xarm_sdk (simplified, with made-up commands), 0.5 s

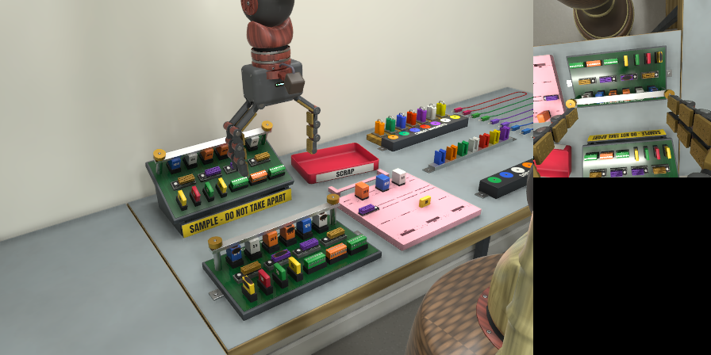R 496 102 220, 0 0 -100, 9 100 0, 132. Base. Camera -160 514 589, 77 -45 -46, -53 -84 -6
arm.set_servo_cartesian([495.5, 102.0, 219.6, -179.7, -0.2, 174.8])
arm.set_gripper_position(850)
base.move(0.0, 0.0, 0.0)

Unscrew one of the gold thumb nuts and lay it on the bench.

arm.set_servo_cartesian([515.4, 175.0, 198.1, -179.8, 0.1, 120.3])
arm.set_gripper_position(477)
base.move(0.1, -0.2, 0.0)
